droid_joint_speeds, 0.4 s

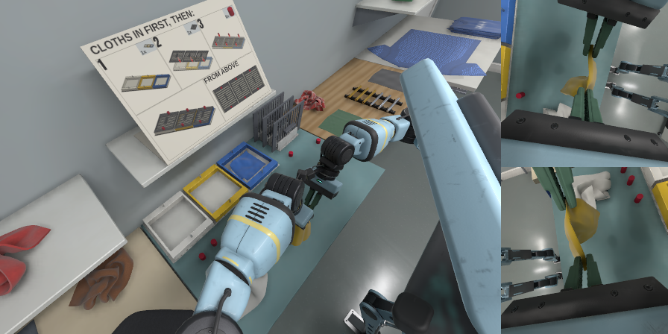R joints 104 39 -79 113 95 -66 -19, 445 -43 160, -1 54 -84, 100 0 -1, 10. L joints 136 29 -105 109 111 -66 -14, 442 45 208, -1 -25 -97, -100 -1 1, 4. Torso joints 431. Base. Camera 279 320 821, 50 -42 -76, -72 -69 -9

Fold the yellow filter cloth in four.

[0.00, 0.00, 0.00, 0.00, 0.00, 0.00, 0.00, 0.95, 0.00, 0.00, 0.00, 0.00, 0.00, 0.00, 0.00, 1.00, 0.000, 0.000, 0.000, 0.000]
